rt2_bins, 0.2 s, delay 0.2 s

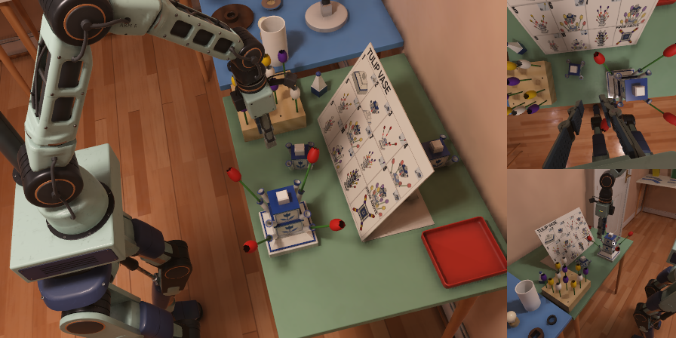R 462 135 199, 6 1 -100, 17 -99 0, 38. Base. Camera 407 -663 1212, 0 57 -82, 97 -19 -13

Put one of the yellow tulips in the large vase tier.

0 130 164 122 127 128 140 185 128 128 128
